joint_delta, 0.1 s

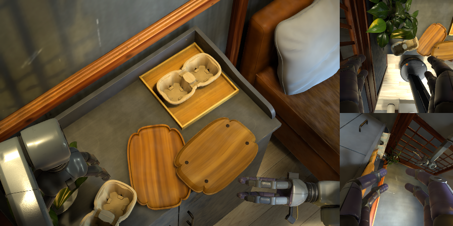R joints -26 41 -36 109 1 40 -15, 441 -33 895, 59 78 22, -48 11 87, 45, tips 22 -32 176, 22 32 176, -22 32 176, -22 -32 176. L joints 124 62 -116 78 -76 97 -76, 635 396 1195, 0 0 -100, 0 -100 0, 151, tips 22 88 176, 22 -88 176, -22 -88 176, -22 88 176. Torso joints 692. Camera 136 494 2431, 37 -29 -88, -62 -78 0

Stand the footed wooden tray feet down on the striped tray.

R481433502447528579469500i500499500m500500500r500500500
